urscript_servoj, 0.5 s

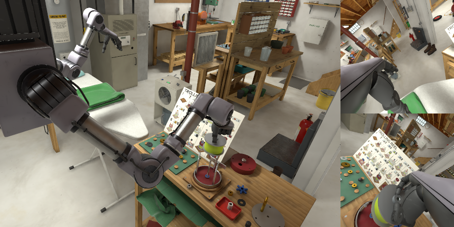R joints 30 33 96 45 -90 -12, 580 -419 241, -1 0 -100, 94 34 0, 8, tips 14 30 108, 22 61 110, 5 45 63, -12 42 56, -28 40 51. L joints 53 27 97 28 -112 3, 592 425 415, 0 0 -100, -100 0 0, 96, tips 15 12 123, 26 -105 124, 5 -106 125, -16 -106 122, -40 -102 103. Torso joints 803. Base. Camera -113 -817 805, 61 60 -51, 73 -68 7
servoj([0.5315, 0.5771, 1.6831, 0.7814, -1.5714, -0.2135]) # right
rq_move(234) # right
set_thumb([0.014, 0.030, 0.108]) # right
set_index([0.022, 0.061, 0.110]) # right
set_middle([0.005, 0.045, 0.063]) # right
set_ring([-0.012, 0.042, 0.056]) # right
set_little([-0.028, 0.040, 0.051]) # right
servoj([0.9237, 0.4739, 1.6888, 0.4928, -1.9532, 0.0578]) # left
rq_move(0) # left
set_thumb([0.015, 0.012, 0.123]) # left
set_index([0.026, -0.105, 0.124]) # left
set_middle([0.005, -0.106, 0.125]) # left
set_ring([-0.016, -0.106, 0.122]) # left
set_little([-0.040, -0.102, 0.103]) # left
set_torso([0.803])
set_base([0.000, 0.000, 0.0000])

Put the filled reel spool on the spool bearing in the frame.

servoj([0.4928, 0.5580, 1.6545, 0.7611, -1.5144, -0.2428]) # right
rq_move(255) # right
set_thumb([0.018, 0.048, 0.100]) # right
set_index([0.021, 0.043, 0.097]) # right
set_ring([-0.012, 0.043, 0.056]) # right
set_little([-0.027, 0.040, 0.051]) # right
